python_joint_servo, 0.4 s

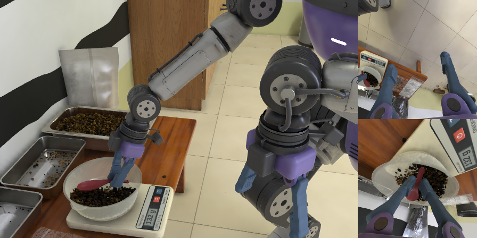R joints 12 1 18 43 1 -31 -9, 456 -354 89, 39 -7 -92, 17 99 0, 10. L joints 17 6 -56 84 18 -89 54, 353 26 258, 0 0 -100, 0 100 0, 100. Torso joints 167. Camera 674 275 636, -46 -73 -51, -84 54 -1
right.servo_j([0.205, 0.020, 0.309, 0.745, 0.020, -0.543, -0.159])
right.gripper.move(0.010)
left.servo_j([0.301, 0.112, -0.974, 1.468, 0.310, -1.551, 0.938])
left.gripper.move(0.100)
torso.move(0.167)

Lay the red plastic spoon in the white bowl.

right.servo_j([0.270, 0.043, 0.305, 0.568, 0.029, -0.435, -0.167])
right.gripper.move(0.024)
